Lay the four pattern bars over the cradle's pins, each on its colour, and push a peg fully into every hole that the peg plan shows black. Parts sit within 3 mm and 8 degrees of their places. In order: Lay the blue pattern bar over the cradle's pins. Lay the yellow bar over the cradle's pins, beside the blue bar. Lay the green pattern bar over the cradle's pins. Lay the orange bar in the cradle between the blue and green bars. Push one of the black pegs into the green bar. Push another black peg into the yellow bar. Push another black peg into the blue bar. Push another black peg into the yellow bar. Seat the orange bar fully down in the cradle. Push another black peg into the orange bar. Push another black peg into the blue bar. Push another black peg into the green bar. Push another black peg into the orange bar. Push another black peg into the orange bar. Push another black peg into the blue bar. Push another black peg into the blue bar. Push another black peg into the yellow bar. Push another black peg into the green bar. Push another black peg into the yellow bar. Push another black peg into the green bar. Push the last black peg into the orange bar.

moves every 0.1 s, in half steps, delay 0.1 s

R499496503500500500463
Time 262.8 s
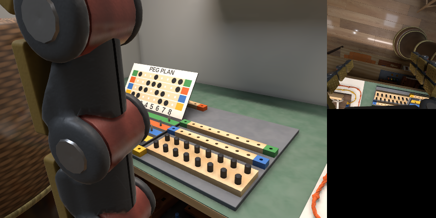C523 R477518270499600500410499544132e436367320

R505498520500492500500
R513504545499480498500
R524508575499470498500
R534512599500468500500
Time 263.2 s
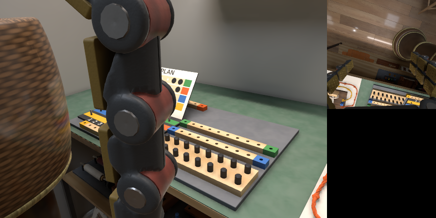C523 R480519277500600500406500533132e438366324

R540516612500468500500
R542516611502468499500
R539516610502468499500
R539516610502468499500
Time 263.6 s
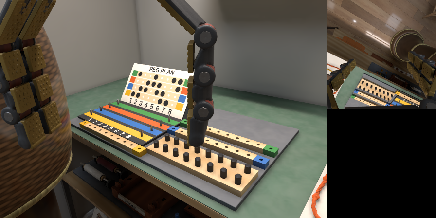C523 R489523300499600499401499510115e444366334

R538516611502468499500
R539516610504468498500
R538516611504468498500
R540518612502466499500
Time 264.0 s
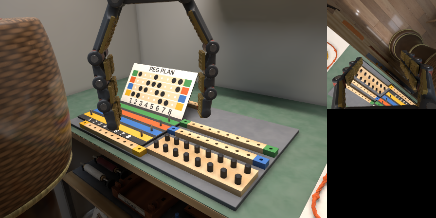C523 R497527323499600500401499487095e451367344

R539518610501466497500
R539518610504468498500
R538520608504468498500
R540524607502468499500
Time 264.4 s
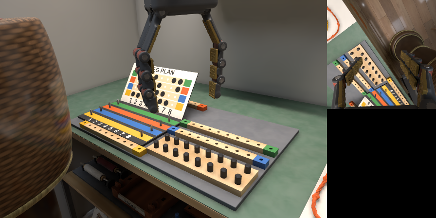C523 R506532346499600499407499464095e458370356

R539528606502468499500
R540532603504468498500
R539536601504468498500
R541540600504468498500
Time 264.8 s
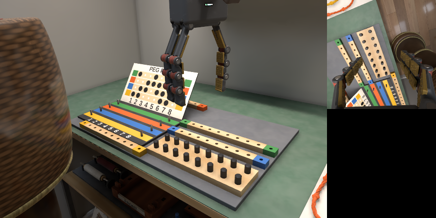C523 R515539367500600499418499443095e467376368

R536538589502468499500
R529532571502468499500
R517518543504476498500
R505506515504488498500
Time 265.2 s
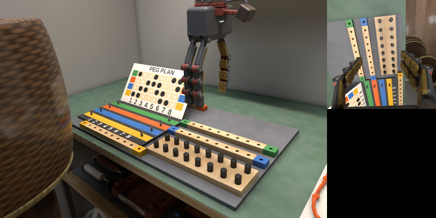C523 R521546383499600500432499427095e474384377

hold
hold
hold
hold
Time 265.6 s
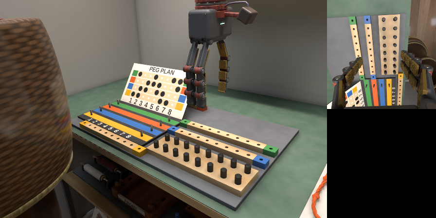C523 R522546382500600501433500426095e474384377

hold
R496494502
R496494500
hold
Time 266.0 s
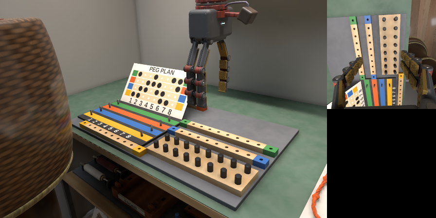C523 R522546383500600501433500426095e473383377

hold
hold
R500518513500500500460
R504542530500498500460
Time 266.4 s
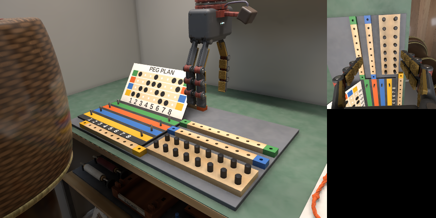C523 R522547384500600501433501426095e474384378

R506572544500498500460
R511588548
R508598547499500498500
R508596543499498498460
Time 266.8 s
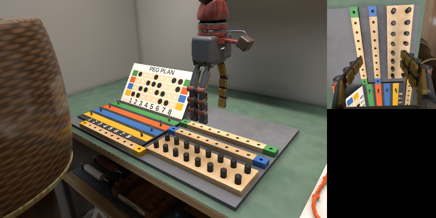C523 R524565393499600500433499425088e483400385

R504578530501498497460
R500556513501500497460
R497526504
hold
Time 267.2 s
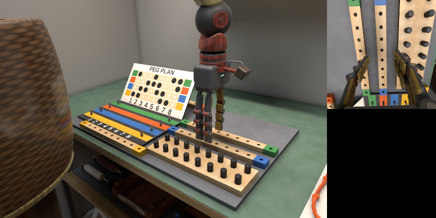C523 R525578397499600499434499425054e488411389

R498496501
R497498499
hold
hold
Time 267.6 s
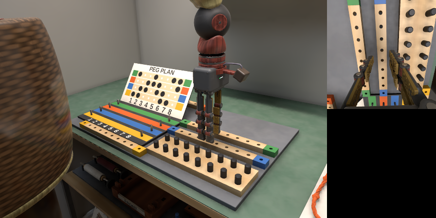C523 R525578397500600500434500425040e488411389

hold
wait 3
R496494497
hold
hold
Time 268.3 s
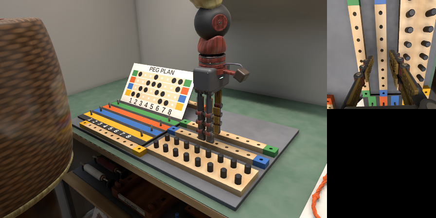C523 R525578397500600500434500425040e488411389

hold
R498514496
R500530496
R497532495
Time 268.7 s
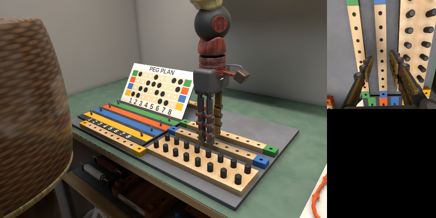C523 R525581397500600500434499425040e489414389

R501520497
R499508498
R497500499
hold
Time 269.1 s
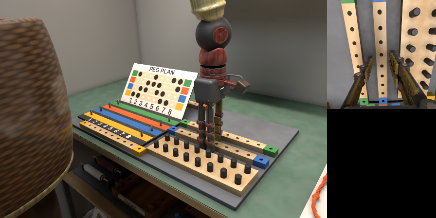C523 R526585397500600500434500425040e490417389

R496496500500500500460
R497498499
hold
hold
